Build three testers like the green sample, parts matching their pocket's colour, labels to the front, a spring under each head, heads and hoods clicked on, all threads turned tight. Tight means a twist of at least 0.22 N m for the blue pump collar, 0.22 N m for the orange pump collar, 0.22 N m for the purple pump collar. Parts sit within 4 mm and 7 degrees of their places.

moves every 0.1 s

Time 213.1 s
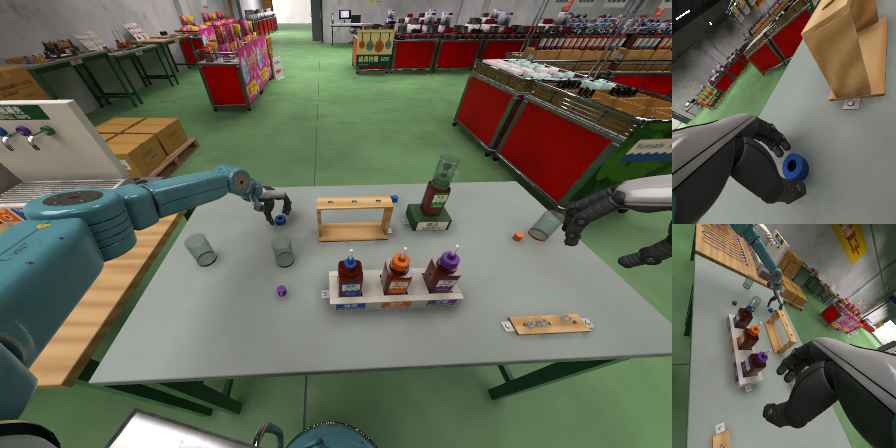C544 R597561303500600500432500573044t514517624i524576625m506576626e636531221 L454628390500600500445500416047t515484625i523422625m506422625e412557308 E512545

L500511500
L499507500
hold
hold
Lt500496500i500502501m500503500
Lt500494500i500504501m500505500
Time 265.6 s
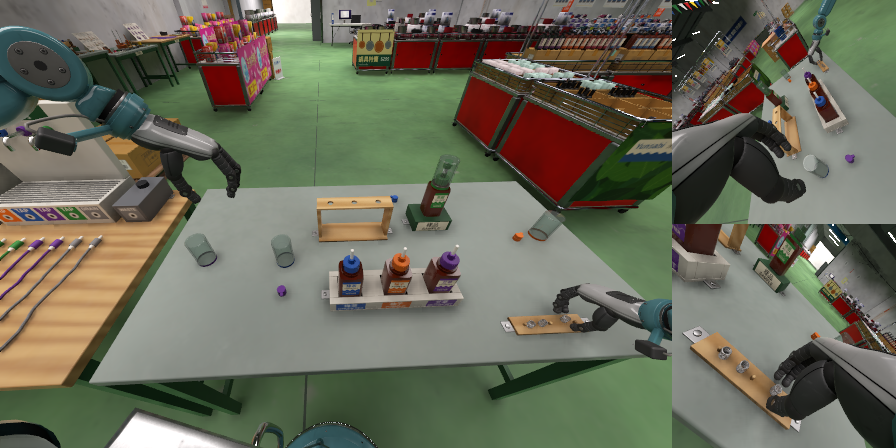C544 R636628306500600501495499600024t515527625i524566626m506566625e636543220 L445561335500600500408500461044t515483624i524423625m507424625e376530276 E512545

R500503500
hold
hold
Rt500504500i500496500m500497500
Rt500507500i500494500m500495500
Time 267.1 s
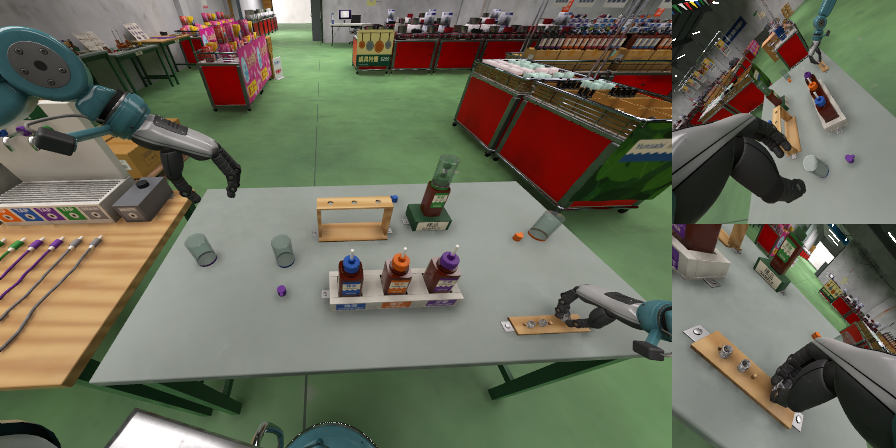C544 R636628306501600501495499600005t514538625i525556626m507558625e636543220 L445561335500600500408500461044t515483624i524423625m507424625e376530276 E512545

R500488500
R500482500
R500480500
R500487500
hold
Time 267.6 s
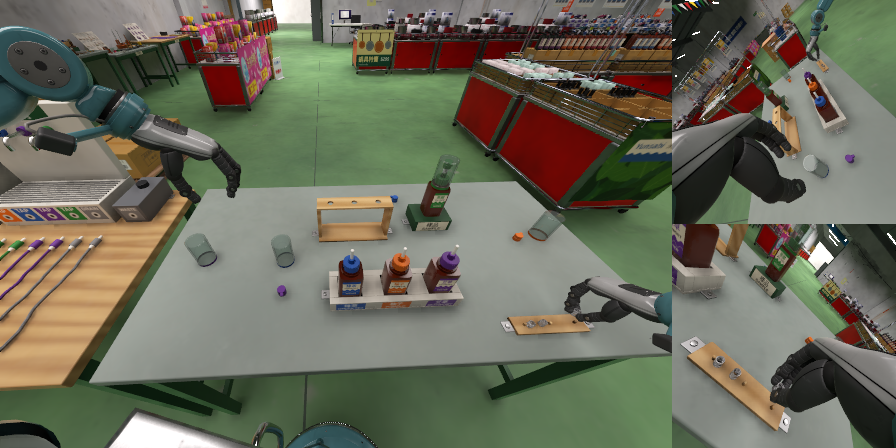C544 R636620306501600501495499600005t514538625i525556626m507558626e637542216 L445561335500600500408500461044t515483624i524423625m507424625e376530276 E512545

hold
hold
R497488500500498500500
R493475501499495500500
R483465503499492500500
R472461504500490500500
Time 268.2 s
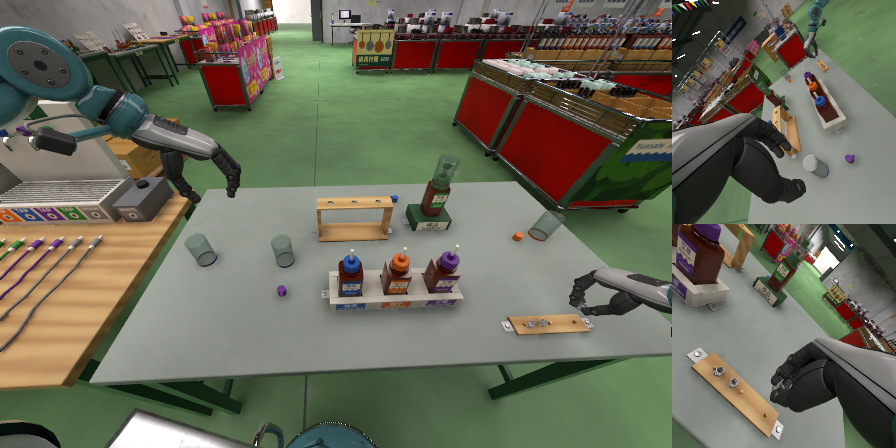C544 R634613306501600500490500600005t514538625i525556626m507558626e637541214 L445561335500600500408500461044t515483624i524423625m507424625e376530276 E512545

R463462505500489500500
R457466506500488501500
R453469507500488501500t502507498m499496498
R451472507500488500500
R449476508500488500500e500489522
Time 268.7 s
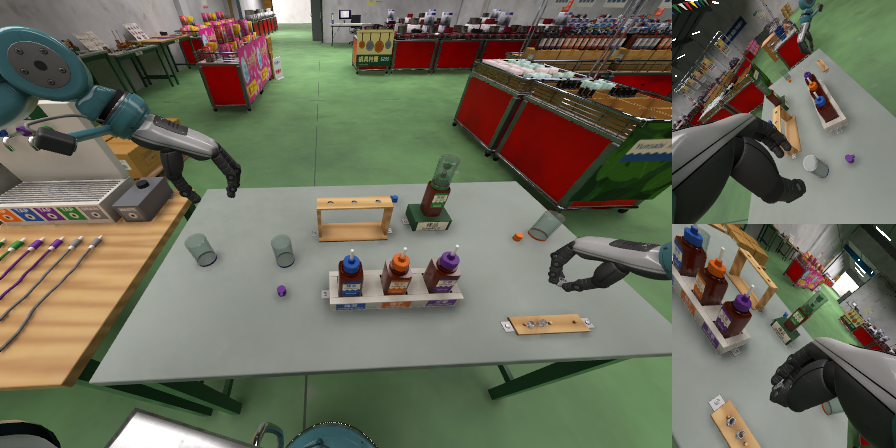C544 R609593309501600501467500594004t515538625i524556626m506558625e637538218 L445561335500600500408500461044t515483624i524423625m507424625e376530276 E512545

R449479508499488501500e499486526
R448481508499488501500e497486529
R447483507500489500500e495487531
R447483507500489500500e493486533
R446485507500488501500e490485536
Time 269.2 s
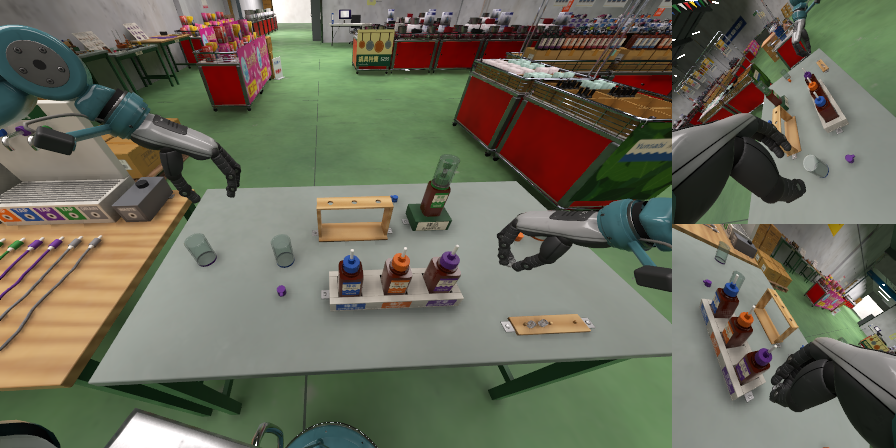C544 R581582313501600500447501585004t515538625i525556626m506557625e634530234 L445561334500600500408500461044t515483624i524423625m507424625e376530276 E512545

R446487508500488501500
R446488508500488500500
R445490508500488500500
R445491508500488501500e476488540
R445493508500489501500e474487538
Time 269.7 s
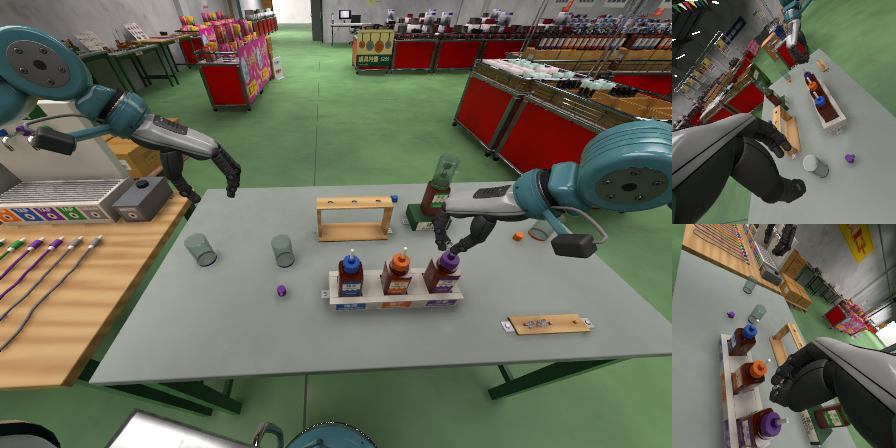C544 R551576317501600500430501571004t515538625i525556626m506557625e624523255 L445561334500600500408500461044t515483624i524423625m507424625e376530276 E512545

R445495508500489501500e470490538
R444497508501488501500e466494538
R445500508501488500500e464497536
R447506508500489500500e461501534
R451511507500490501500e464506529
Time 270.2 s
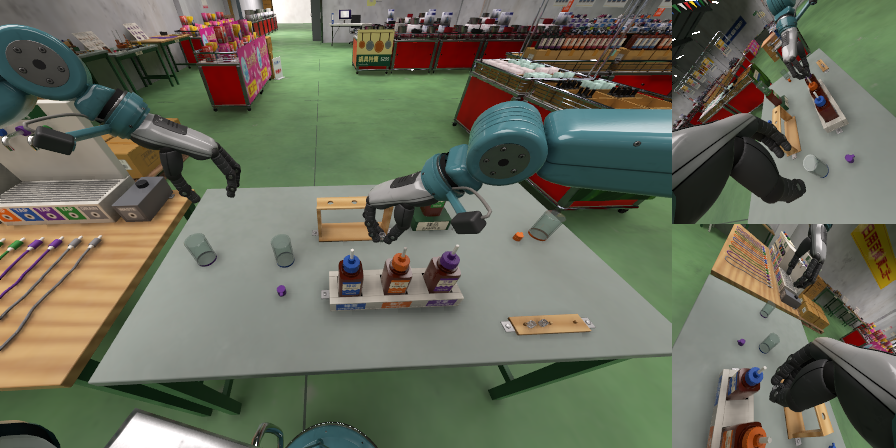C544 R521576321501600500416501554004t515538625i524556626m506557625e605520276 L445561334500600500408500461044t515483624i524423625m507424625e376530276 E512545

R465515505500491501500
R481518502501494500500
R493512501501497501500
hold
hold
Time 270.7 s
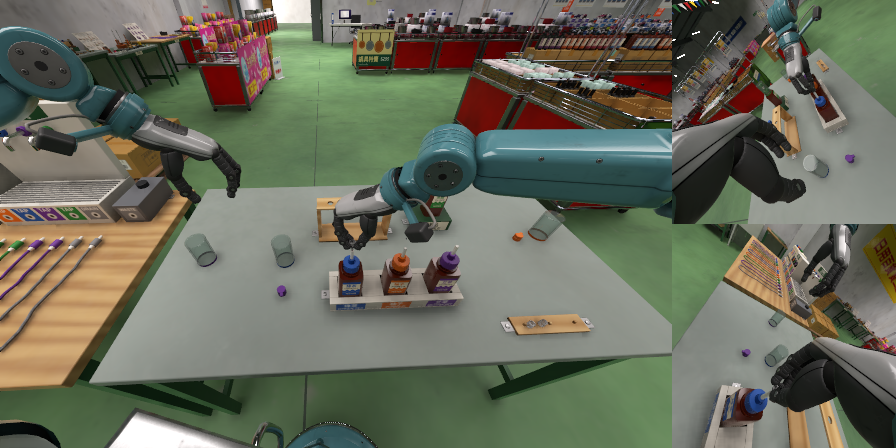C544 R510582323500600500411500546004t516538625i524556626m506557625e597524282 L445561335500600500408500461044t515483624i524423625m507424625e376530276 E512545

hold
R500504500500500499500t500507497m500498499
R501507500
R501507500
R500506500
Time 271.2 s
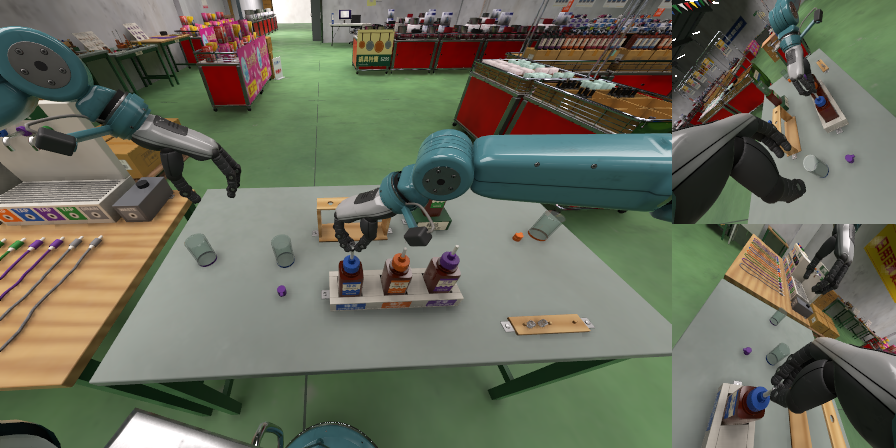C544 R511584323501600500411500546004t515538624i524556626m506558625e597525282 L445561335500600500408500461044t515483624i524423625m507424625e376530276 E512545

R500508500
R500512500
R500513500
R500512500
R500508500
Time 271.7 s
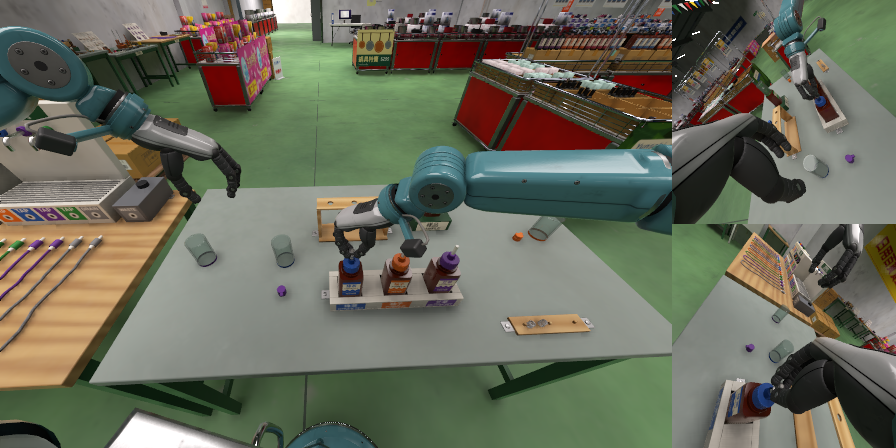C544 R511590323500600500411500546004t514538624i524556626m506558625e597528283 L445561335500600500408500461044t515483624i524423625m507424625e376530276 E512545

R500505500
hold
hold
hold
Rt500503499i499498499m500498499
Rt501500500i500499500m500499500
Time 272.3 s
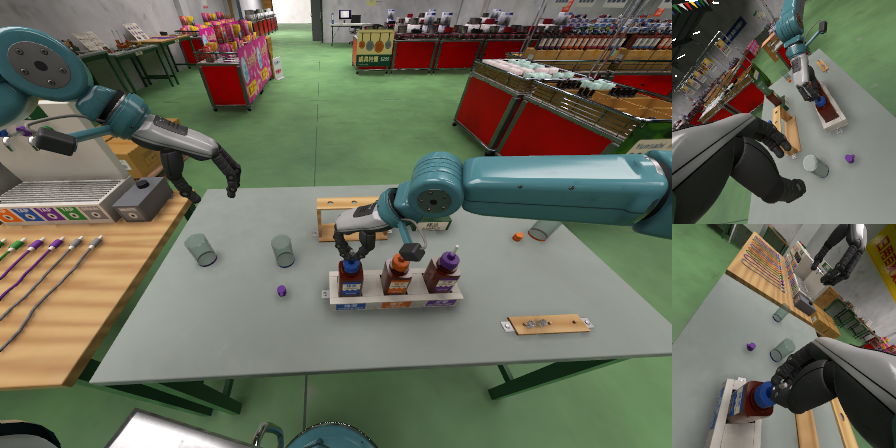C544 R511591323500600500411500546005t514538624i524556626m506558625e597529283 L445561335500600500408500461044t515483624i524423625m507424625e376530276 E512545

Rt500499500i500501500m500501500
Rt500499500i500502500m500502500
Rt500498500i500503500m500503500
Rt500497500i500503500m500503500
Rt500492500i500510500m500508500
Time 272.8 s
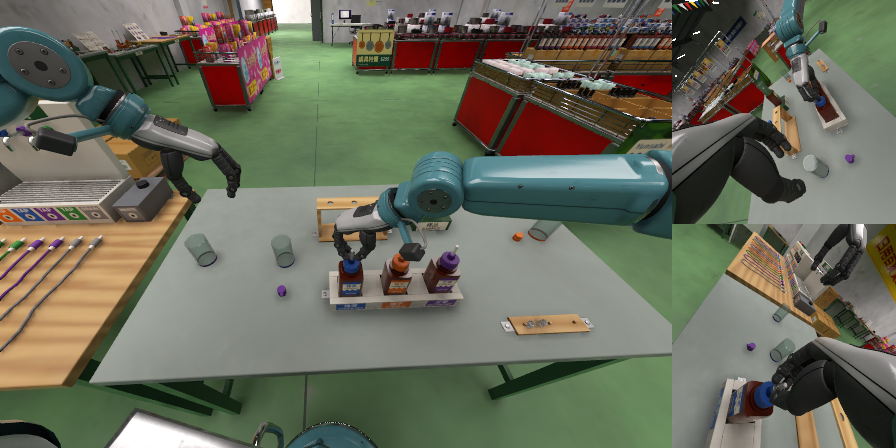C544 R511591323500600500411500546010t514535624i525559626m506561625e597529283 L445561335500600500408500461044t515483624i524423625m507424625e376530276 E512545

Rt500486500i500514500m500513500
Rt501486500i499514500m500513500
Rt501490500m500508500
hold
hold
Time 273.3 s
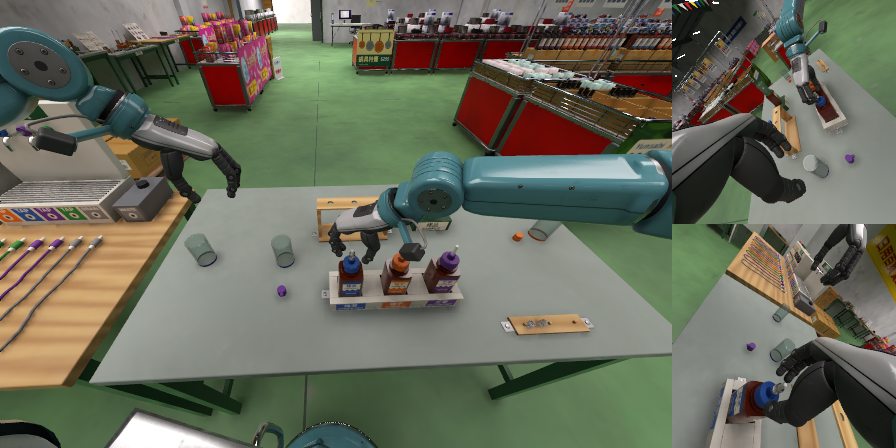C544 R511591323500600500411500546041t515519624i524575626m506575625e597529283 L445561335500600500408500461044t515483624i524423625m507424625e376530276 E512545

hold
hold
R500503500
R500508500e499502501
R499513501e497502502
R499516502
